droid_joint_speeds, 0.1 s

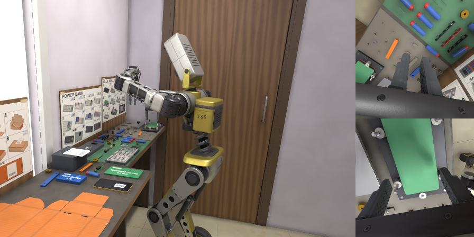R joints 79 53 -78 84 -98 92 -78, 502 -323 82, 1 -2 -100, -95 -31 -1, 77. L joints 106 4 -87 68 -76 100 21, 467 -28 247, 0 0 -100, 71 71 0, 18. Torso joints 366. Base. Camera -473 1174 515, 44 -87 -23, -88 -46 7

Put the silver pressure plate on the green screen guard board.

[0.11, -0.29, -0.07, -0.37, -0.30, -0.08, -0.53, 0.39, 0.00, 0.00, 0.00, 0.01, 0.00, 0.00, 0.01, 0.84, 0.000, 0.000, 0.000, 0.00]
